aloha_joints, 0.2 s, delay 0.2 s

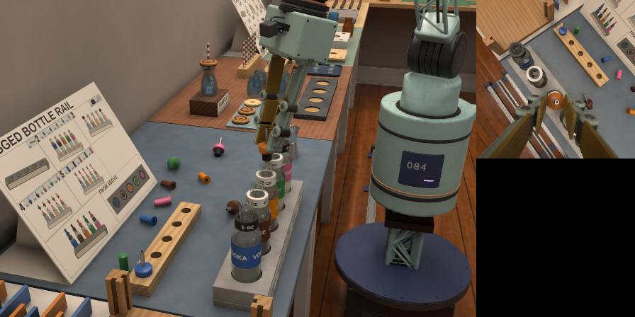R joints 23 27 97 -9 41 -152, 782 -359 250, 19 -19 -96, -71 -71 0, 31. Torso joints 21. Base. Camera 1703 -175 665, -87 -23 -44, -26 97 0
[0.405, 0.475, 1.701, -0.152, 0.722, -2.659, 0.18, 0.021, 0.000, 0.000, 0.000]

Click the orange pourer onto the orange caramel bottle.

[0.406, 0.484, 1.714, -0.156, 0.700, -2.654, 0.12, 0.021, 0.000, 0.000, 0.000]
